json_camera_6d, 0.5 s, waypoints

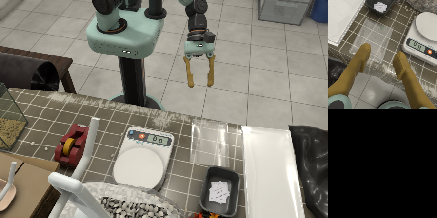R 111 -82 814, 6 100 1, -100 6 2, 41. Camera 737, 1 -63 -77
{"arm": {"position": [0.111, -0.082, 0.814], "rotation": [-0.015, 0.007, -1.000, -0.998, 0.058, 0.016], "gripper": 0.041}}

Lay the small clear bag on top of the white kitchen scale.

{"arm": {"position": [0.142, 0.072, 0.843], "rotation": [0.240, 0.160, -0.958, -0.952, 0.230, -0.200], "gripper": 0.035}}
